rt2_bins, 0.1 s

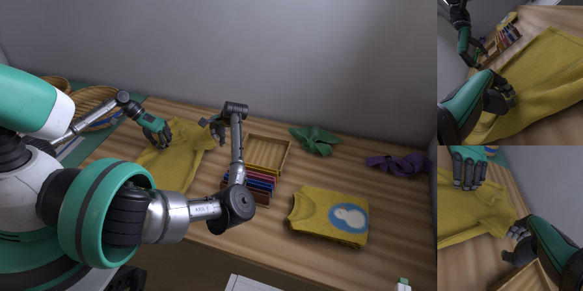R 623 -181 902, 3 2 -100, 72 69 4, 34, tips 15 22 124, 21 71 126, 4 71 125, -12 72 122, -27 74 109. L 555 28 867, 0 -14 -99, -1 99 -14, 6, tips 15 -39 123, 21 -58 126, 4 -60 125, -14 -63 123, -29 -63 111. Base. Camera -257 -536 1680, 71 29 -65, 35 -94 -3

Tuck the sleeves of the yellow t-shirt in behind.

0 128 128 128 128 128 128 164 128 128 128 128 128 128 128 128 128 128 128 128 128 128 128 128 126 128 128 128 128 154 128 128 128 128 128 128 128 128 128 128 128 128 128 128 128 128 128 128
